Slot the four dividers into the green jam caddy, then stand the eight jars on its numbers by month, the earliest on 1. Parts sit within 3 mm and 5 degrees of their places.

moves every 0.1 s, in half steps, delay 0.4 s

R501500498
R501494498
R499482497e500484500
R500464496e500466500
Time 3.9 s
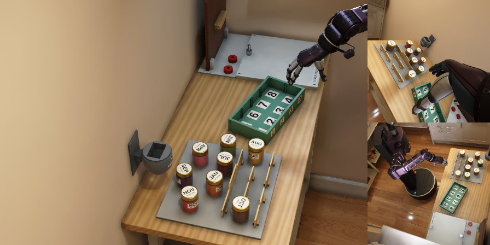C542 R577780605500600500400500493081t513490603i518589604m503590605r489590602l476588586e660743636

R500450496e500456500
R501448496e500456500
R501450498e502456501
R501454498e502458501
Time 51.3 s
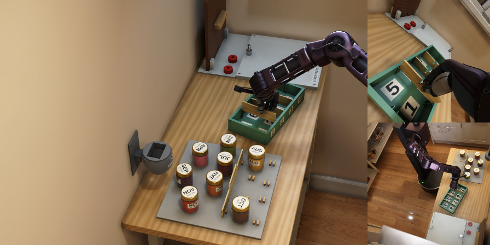C542 R550838642495600500541502591002t513531605i518545606m503546605r489540603l477542592e601759611

R501518496
R501522496
R501524496
R501524496
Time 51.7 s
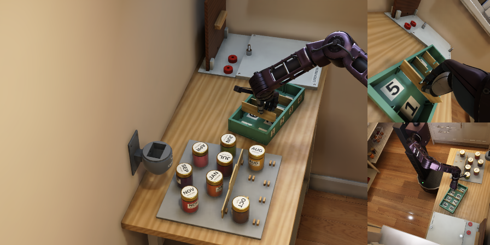C542 R550839641496600499541502591002t513531605i518545606m503546605r489540603l477542592e601759611

R503522499
R503518499e503520503
R503512499e507518505
R501506498
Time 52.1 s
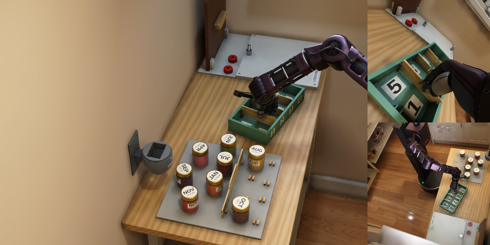C542 R550843641496600499541502591002t513531605i518545606m503546605r489540603l477542592e600762611

R501504496
R501502496
hold
hold
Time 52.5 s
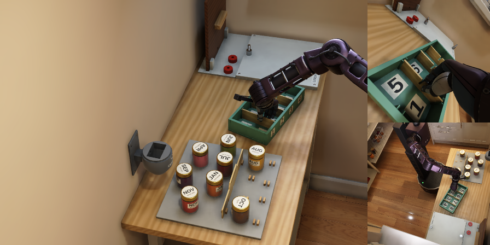C542 R550847642496600499541502591002t513531605i518545606m503546605r489540603l477542592e599765611

Rt500502500i500499500
R501494496t500501500i500500501r500499500
R501476496t500498500i500502500m500502500r500502500l500502500
R500458496500498500500t500496499i500506500m500505500r500503499l500505500
R495442485500490500500t500492499i500507499m500508500r500513499l500513500
R490438470502480501500t500494499i500509498r500511500l500511500
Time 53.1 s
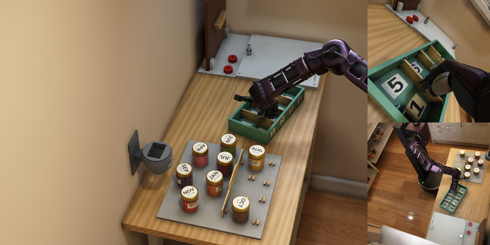C542 R550847641496600499541502591002t513530605i518545606m503546605r489540603l477542592e599766612

R483450455504470501500t500498500i500507498r501507500l500507500e513456499
R479466443504464500500i500504499r501505500l500504500
R476478439504462500500r500503500
R476484439503462499500
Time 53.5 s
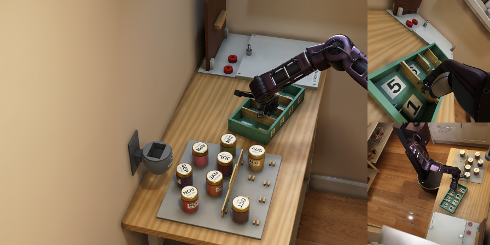C542 R550840640496600499538502592010t513526605i517548607m503550605r489545602l476547592e602762612

R479488443502462501500
R481490443504462501500
R481490445504462501500e496486494
R481490445504462501500e493482491
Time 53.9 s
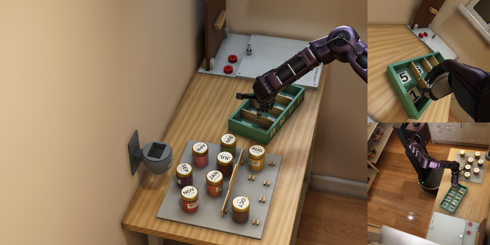C542 R546832630495600501515500599017t513524604i517554605m503554605r490554602l476555592e603754612

R482490448503462499500e496486494
R482490448503462499500
R483490450504462501500
R483492450504462501500e503508503
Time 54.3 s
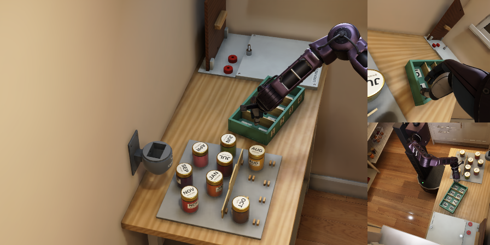C542 R541830619495600502488497599017t513524605i517554605m503554605r489555602l476556592e602752611

R483492450504462501500e504512506
R483492450502462501500e504514506
R481490450504462501500e502514505
R482492448504462500500e497510501
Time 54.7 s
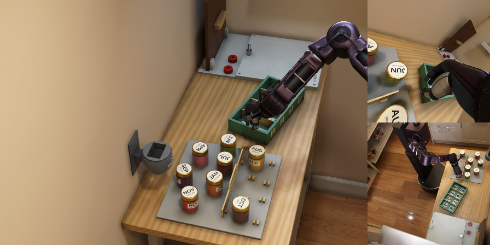C542 R537829609494600503462495592017t513524605i517554605m503554605r489555602l476556592e601749609

R482492448504462500500e500512504
R482492448502462501500e500514504
R481492450502462501500e497510501
R480490447504462501500e490500494
